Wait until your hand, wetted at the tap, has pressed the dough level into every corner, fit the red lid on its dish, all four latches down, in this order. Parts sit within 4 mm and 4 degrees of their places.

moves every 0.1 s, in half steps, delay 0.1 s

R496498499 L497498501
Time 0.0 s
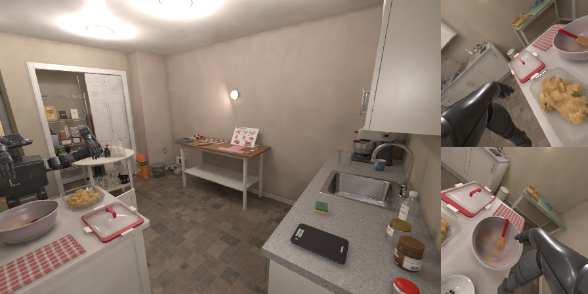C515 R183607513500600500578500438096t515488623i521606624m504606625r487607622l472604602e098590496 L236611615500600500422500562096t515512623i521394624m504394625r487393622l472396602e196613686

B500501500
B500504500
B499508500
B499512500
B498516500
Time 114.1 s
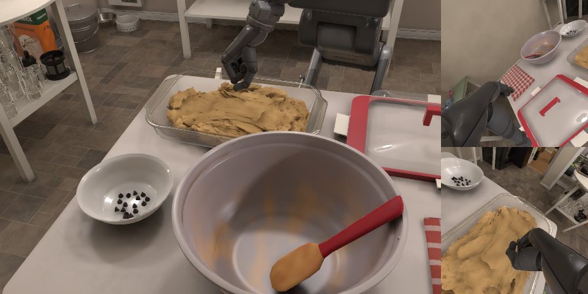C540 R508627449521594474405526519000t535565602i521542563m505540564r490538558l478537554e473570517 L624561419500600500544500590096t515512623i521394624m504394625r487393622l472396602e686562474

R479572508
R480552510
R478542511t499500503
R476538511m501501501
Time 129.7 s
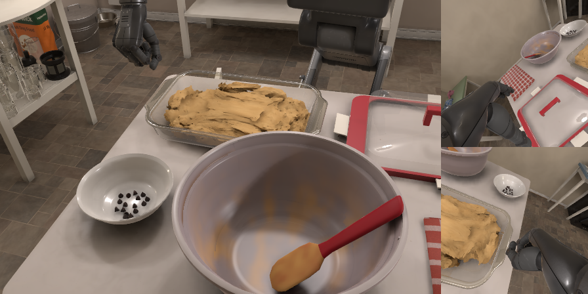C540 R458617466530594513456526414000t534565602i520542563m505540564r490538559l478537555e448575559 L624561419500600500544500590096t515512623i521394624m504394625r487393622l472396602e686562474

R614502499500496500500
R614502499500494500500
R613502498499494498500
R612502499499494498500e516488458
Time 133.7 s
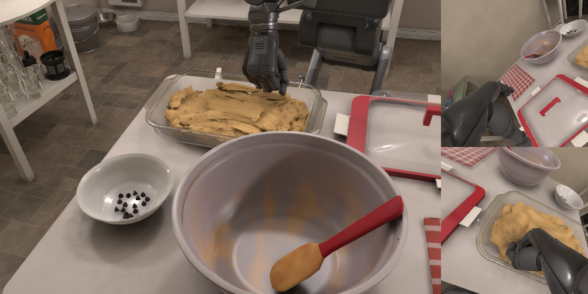C540 R526630456529595515463525411000t534564604i520542563m505541564r490538559l478537555e463576527 L624562419500600500544500590096t515512623i521394624m504394625r487393622l472396602e686562474

R467472412500508500500m500500499
R465494406500508500500t500502498
R466510408500508500500
R473540430500508500500t500501499
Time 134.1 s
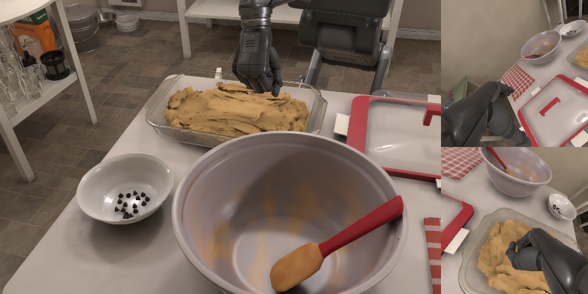C540 R520623440530594515459526413000t534564603i520542563m505541564r490538559l478537555e470574520 L624561419500600500544500590096t515512623i521394624m504394625r487393622l472396602e686562474

R484568455
R496582478
R503578488
R508552494
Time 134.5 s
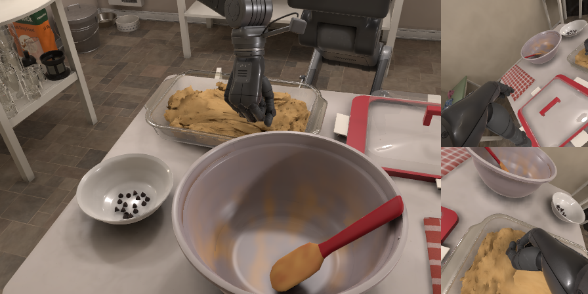C540 R516634429530594514457527414000t535565602i520542563m505541564r490538559l478537555e475580514 L624561419500600500544500590096t515512623i521394624m504394625r487393622l472396602e686562474

R509542496m500500501
R514538495
R515538494504500499500
R515536494
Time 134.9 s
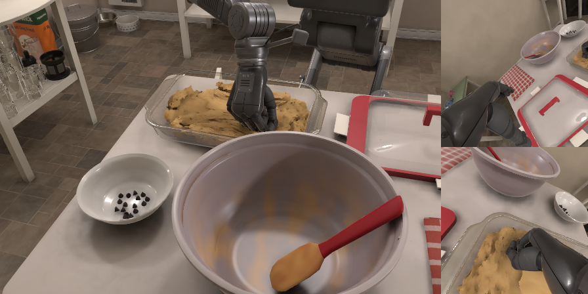C540 R517637427530595510456523413000t534566599i520542563m505540563r490538559l478537555e477583513 L624561420500600500544500590096t515512623i521394624m504394625r487393622l472396602e686562474

R515536496t500500503m500501502
hold
R512526499t500500504m500501503
R510488500
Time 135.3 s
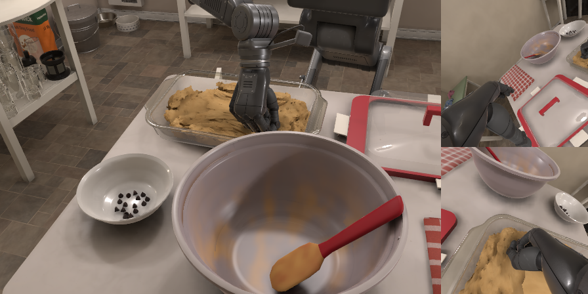C540 R518638426530595509455522414000t534566599i520542563m506540563r490537559l478537555e477583513 L624561420500600500544500590096t515512623i521394624m504394625r487393622l472396602e686562474

R508448501t500499505
R508444501t501498505m499502503
R502460503t500500501m499500500
Rt500500499m500500499
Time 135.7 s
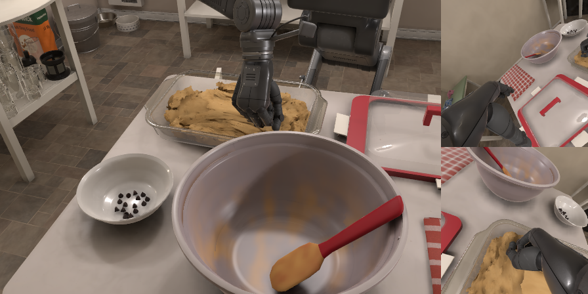C540 R520631425530595512456525414000t534564604i520542563m506541566r490538559l478537555e478579512 L624562418500600500544500590096t515512623i521394624m504394625r487393622l472396602e686562474

Rm500499498
hold
Rt500501498
R501496502500502500500
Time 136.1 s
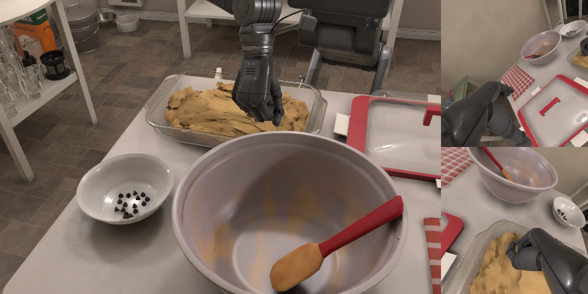C540 R520630426530594513456526414000t535564604i520542563m505540564r490538559l478537555e478578512 L624561419500600500544500590096t515512623i521394624m504394625r487393622l472396602e686562474

R504476502500516500500
R508456501500528500500e517462492
R512458499500538500500e523464488
R512476499500540500500
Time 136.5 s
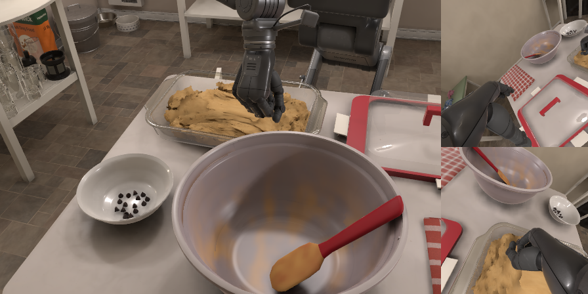C540 R521626426532594510448526418000t535565602i520542563m505540564r490538559l478537555e479575511 L624561419500600500544500590096t515512623i521394624m504394625r487393622l472396602e686562474

R510492497500542500500
R509496496500542500500
R508502497500542500500
R509512498500542500500
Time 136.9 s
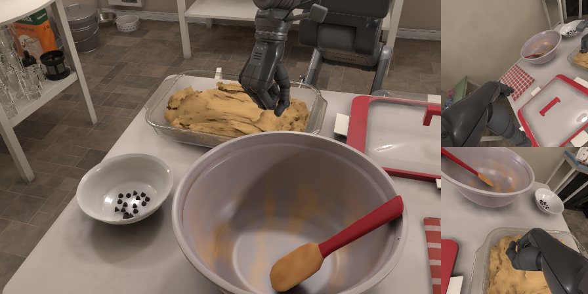C540 R523623424533594501428526435000t535565602i520542563m505540564r490538559l478537555e484572509 L624561419500600500544500590096t515512623i521394624m504394625r487393622l472396602e686562474

R509534498500536500500
R509560498500530500500
R508580497500518500500
R508584497
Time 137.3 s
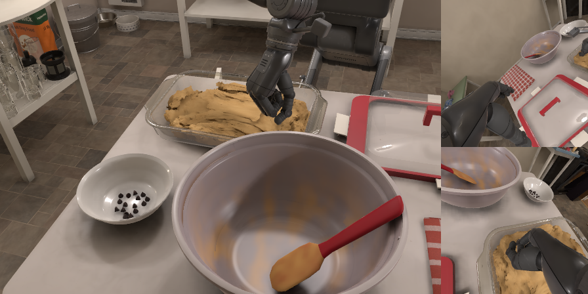C540 R525629423533594493415526455000t535565602i520542563m505540564r490538559l478537555e489574506 L624561419500600500544500590096t515512623i521394624m504394625r487393622l472396602e686562474

R510562497
R512544499
R513540498
R515538496t498498504
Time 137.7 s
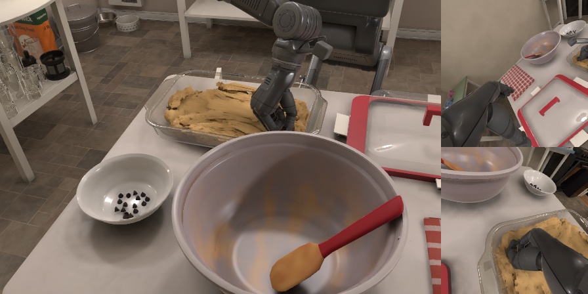C540 R526637422531594489413524458000t536567598i521542563m505540563r490538559l478537555e491578504 L624561420500600500544500590096t515512623i521394624m504394625r487393622l472396602e686562474

R516538495
R518536497t498498505m501501501
R514536499506498495500t498497505r500500499
R513528500t498497506
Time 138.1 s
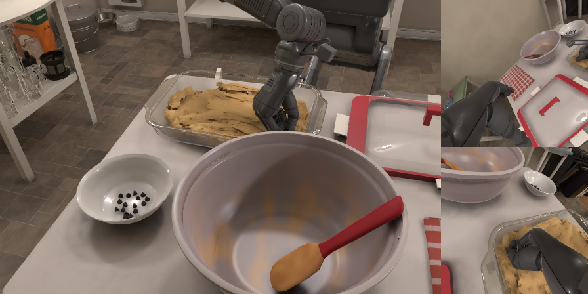C540 R527638421530595489412523458000t535568598i521542563m505540563r490538559l478537555e493579503 L624561420500600500544500590096t515512623i521394624m504394625r487393622l472396602e686562474

R513490500t498496507m500501502
R514446505
R512418519504508495500t498495507
R504418539502518499500t499497503m499500500
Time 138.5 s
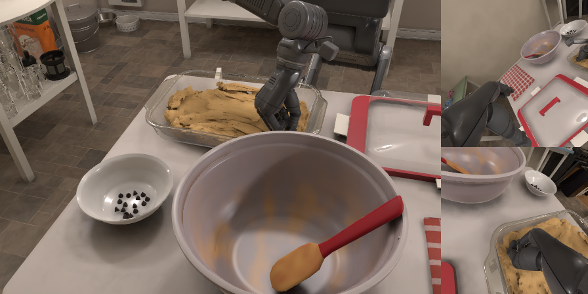C540 R528635421531595492412525459000t534566603i520542563m506541565r490538558l478537555e494577503 L624562419500600500544500590096t515512623i521394624m504394625r487393622l472396602e686563474

R500474550500524500500t501500499m500499499
R501536544500522500500
R504582525502516499500t501502497r500500501
R509588508
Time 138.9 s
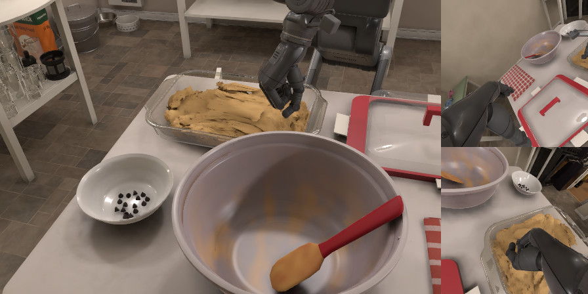C540 R529628428530595487408525471000t534563605i520542563m506540564r490538558l478537555e491572505 L624561420500600500544500590096t515512623i521394624m504394625r487393622l472396602e686562474

R514564502t500502498
R515544506
R519540506m499501500
R521538504505498496500
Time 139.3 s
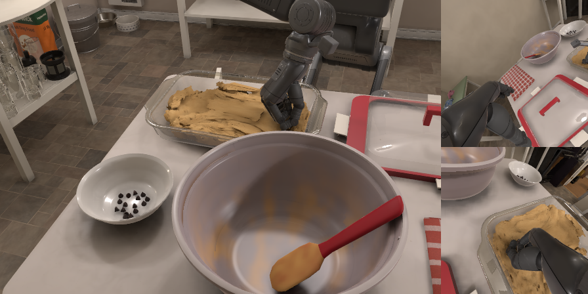C540 R530637428529595484406524474000t536567599i521542563m506540564r490538559l478537555e492577504 L624561420500600500544500590096t515512623i521394624m504394625r487393622l472396602e686562474

R522536506t498497504r500500499
R522536506t497497505
Rt497496506
R519528506t497495507
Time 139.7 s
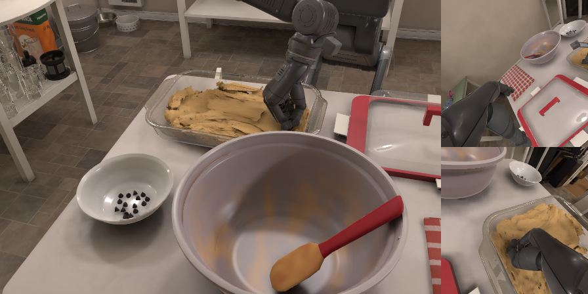C540 R531637429528595484406523474000t536569597i521542563m505541564r490538559l478537555e493577503 L624561420500600500544500590096t515512623i521394624m504394625r487393622l472396602e686562474

R518488507
R513446508504496495500t497494508m501500500
R491420522502488496500t497493509
R460420540500478497500
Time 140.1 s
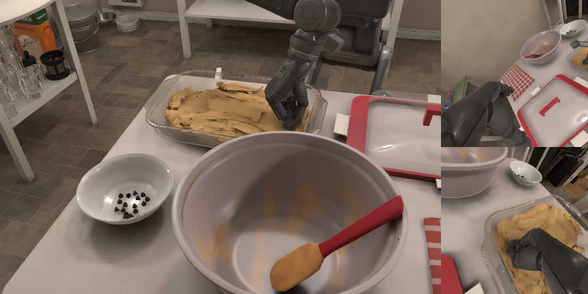C540 R533634429529595486407525474000t534567601i520542563m505541564r490538558l478537555e493575503 L624562419500600500544500590096t515512623i521394624m504394625r487393622l472396602e686563474

R442476549502474499500t501501499
R450540543502476499500
R475586526502484499500
R497592512t501502497
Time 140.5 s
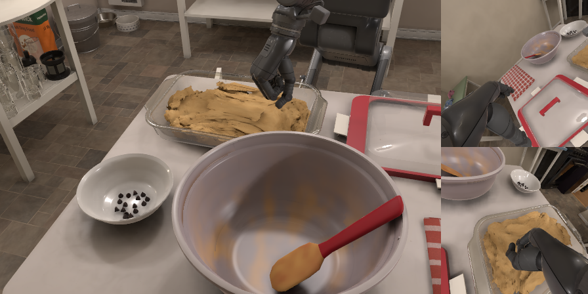C540 R525628436532594491412526461000t534563605i520542563m506541564r490538558l478537555e481572511 L624561420500600500544500590096t515512623i521394624m504394625r487393622l472396602e686562474

R513564508
R514544512
R516540511t499499503m499500501
R516538511t498498504
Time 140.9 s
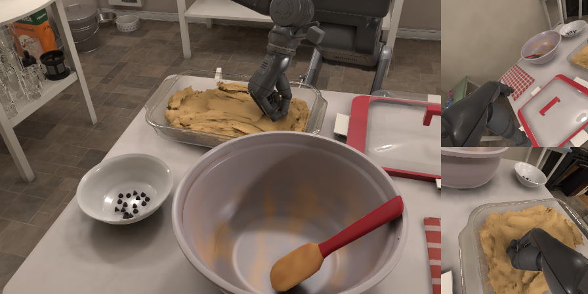C540 R526637438531595490413524457000t536568597i521542563m506540564r490538558l478537555e480576511 L625561420500600500544500590096t515512623i521394624m504394625r487393622l472396602e686562474

R518536511r500500501
R520536513t498497506
Rt497495508
R516528511t497494509m501500500
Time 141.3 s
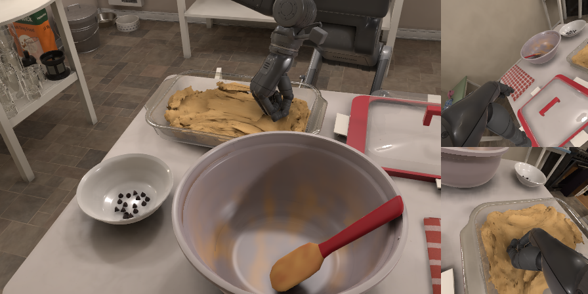C540 R527638438530595490412523458000t535569596i521542563m505540564r490538559l478537555e480576511 L624561420500600500544500590096t515512623i521394624m504394625r487393622l472396602e686562474

R514488509t497493510
R514450509t497493509r500500499
R513446508t497492510m500499499
R505462506t498496504
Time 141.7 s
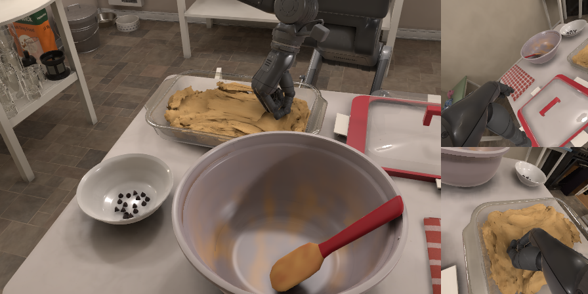C540 R528635439531595492413526458000t534565602i520542563m506541565r490538559l478537555e481575511 L624562419500600500544500590096t515512623i521394624m504394625r487393622l472396602e686563474

Rt501501498
R497496502t502503497
Rt502503497
Rt501503497
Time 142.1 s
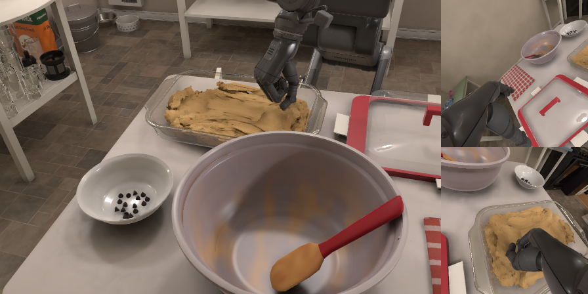C540 R529630440532594492413526458000t534563604i520542563m505540564r490538559l478537555e480572511 L624561420500600500544500590096t515512623i521394624m504394625r487393622l472396602e686562474

R501494504t500502498
R506472521498492501500
R508456534498486501500
R506494535500486500500
